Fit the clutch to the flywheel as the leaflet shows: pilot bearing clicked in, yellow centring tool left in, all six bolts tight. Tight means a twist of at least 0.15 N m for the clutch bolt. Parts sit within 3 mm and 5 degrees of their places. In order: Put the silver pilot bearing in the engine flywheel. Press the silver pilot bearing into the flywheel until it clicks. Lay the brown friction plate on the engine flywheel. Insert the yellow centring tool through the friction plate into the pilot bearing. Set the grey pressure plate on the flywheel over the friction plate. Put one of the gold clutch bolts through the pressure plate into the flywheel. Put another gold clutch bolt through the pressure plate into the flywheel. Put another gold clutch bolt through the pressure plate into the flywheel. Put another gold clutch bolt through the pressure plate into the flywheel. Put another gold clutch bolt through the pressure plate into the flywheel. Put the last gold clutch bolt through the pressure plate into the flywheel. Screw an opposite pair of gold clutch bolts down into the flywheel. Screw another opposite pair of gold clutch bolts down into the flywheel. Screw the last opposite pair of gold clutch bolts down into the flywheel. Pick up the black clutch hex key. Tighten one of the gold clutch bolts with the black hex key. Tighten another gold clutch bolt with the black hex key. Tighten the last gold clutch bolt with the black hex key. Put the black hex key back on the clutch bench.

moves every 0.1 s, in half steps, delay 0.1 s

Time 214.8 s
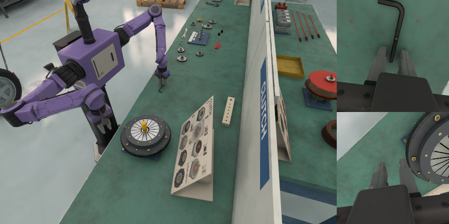C546 R422679395500600500572500569024e340643390 L484728539500600500410500544024e474626608

L500416500e468480533
L500392500e461476538
L500380500e460472533
L500376500e459470528
L500392500e466472520
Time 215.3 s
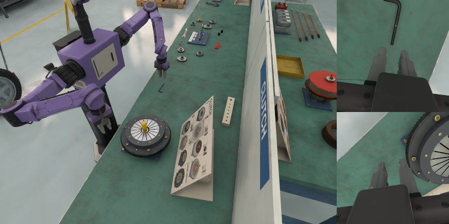C546 R422679395500600500572500569024e340643390 L484709539500600499410500543024e467622614

L500416500e476484513
L499446501e487494507
L499472501e494500506
hold
hold
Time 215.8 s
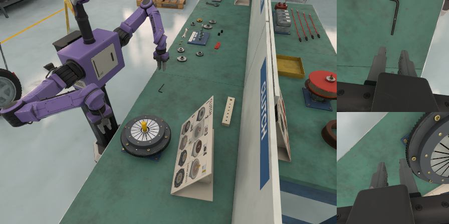C546 R422679395500600500572500569024e340643390 L484694539500600500410500544024e462619618

hold
hold
hold
hold
hold
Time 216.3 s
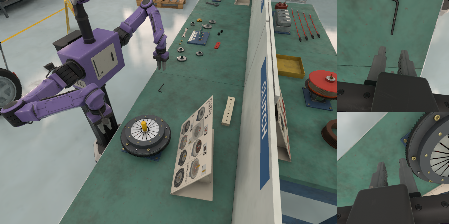C546 R422679395500600500572500569024e340643390 L484694539500600500410500544024e462619618

hold
hold
hold
hold
hold
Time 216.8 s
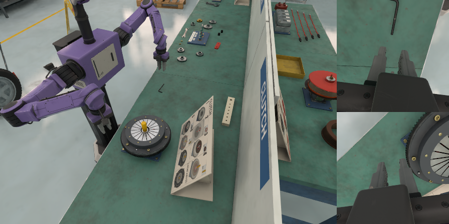C546 R422679395500600500572500569024e340643390 L484694539500600500410500544024e462619618

done
